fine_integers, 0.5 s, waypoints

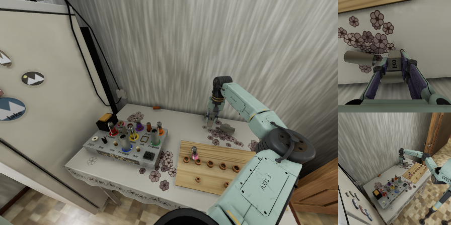R 840 -37 86, 0 0 -100, 0 100 0, 31. Base. Head 20 38. Camera 237 30 566, 74 27 -62, 34 -94 0
84048,-3687,8620,9,31393,15,3077,0,0,0,3502,6628

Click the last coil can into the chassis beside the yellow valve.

77735,4192,20009,5352,30927,-5,2099,-10,15,-1,3510,6628
